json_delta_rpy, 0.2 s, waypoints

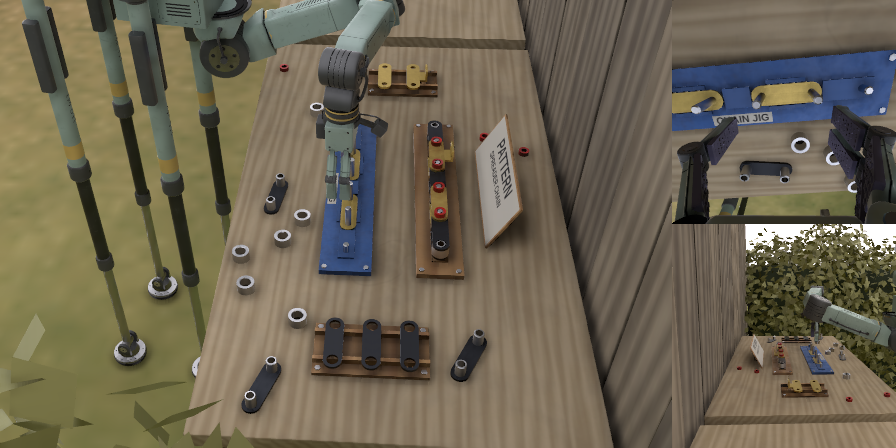R 556 -313 102, 0 -1 -100, 6 -100 1, 95. Base. Camera 805 -1522 1125, -15 72 -68, 98 21 -1

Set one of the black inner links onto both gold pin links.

{"arm": {"position": {"x": -30.4, "y": 5.3, "z": 3.5}, "rotation": {"roll": 0.5, "pitch": 0.2, "yaw": -16.2}, "grip": 0.47}, "base": {"forward": -0.1, "left": -0.1, "turn_left": 0.0}}
